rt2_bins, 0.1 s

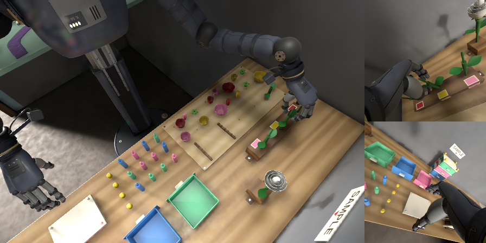R 430 -310 214, 0 0 -100, 100 0 0, 96, tips 15 -12 123, 21 106 124, 4 106 125, -13 107 122, -28 104 102. L 631 436 146, 2 -3 -100, -99 -17 -2, 22, tips 15 -28 125, 23 -66 125, 7 -65 125, -10 -41 64, -22 -40 58. Base. Camera 772 -32 742, -48 21 -85, 54 84 -10

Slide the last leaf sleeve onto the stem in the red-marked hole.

0 128 128 128 128 128 128 0 128 128 128 128 128 128 128 128 128 128 128 128 128 128 128 127 128 144 128 128 128 196 128 128 128 128 128 128 128 128 128 128 128 128 128 128 128 128 128 128
